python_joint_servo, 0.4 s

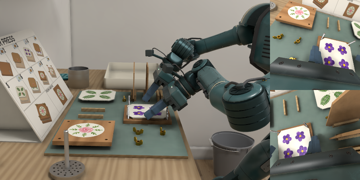R joints 64 30 -74 116 -143 94 76, 485 -80 46, 56 0 -83, 0 -100 0, 0. L joints 65 34 -86 123 -162 90 87, 483 85 45, 76 0 -65, 1 -100 0, 0. Torso joints 310. Base. Camera 530 1041 392, 0 -96 -27, -100 0 2
right.servo_j([1.116, 0.529, -1.298, 2.023, -2.497, 1.638, 1.332])
right.gripper.move(0.000)
left.servo_j([1.142, 0.586, -1.508, 2.143, -2.832, 1.578, 1.519])
left.gripper.move(0.000)
torso.move(0.310)
base.move(0.000, 0.000, 0.000)

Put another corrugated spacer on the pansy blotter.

right.servo_j([1.210, 0.634, -1.175, 2.089, -2.296, 1.537, 1.076])
right.gripper.move(0.030)
left.servo_j([1.195, 0.708, -1.443, 2.219, -2.717, 1.507, 1.418])
